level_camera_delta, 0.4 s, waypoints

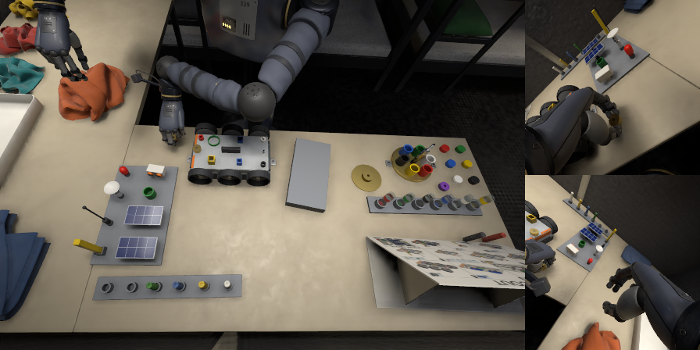R -460 501 563, 1 100 0, 1 0 -100, 25, tips 15 27 124, 24 67 125, 6 67 125, -10 40 66, -21 39 59. L -262 718 509, 0 100 0, 5 0 100, 19, tips 15 -29 124, 24 -63 126, 6 -64 125, -9 -40 59, -21 -40 53. Base. Camera 744, 6 89 46, 100 -6 0

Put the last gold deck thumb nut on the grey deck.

R500500500500500500499t500500500i500500500m500500500r500500500l500500500 L512477495500494500485t501492498i499505498m500502499r499498498l500499498 B500500500
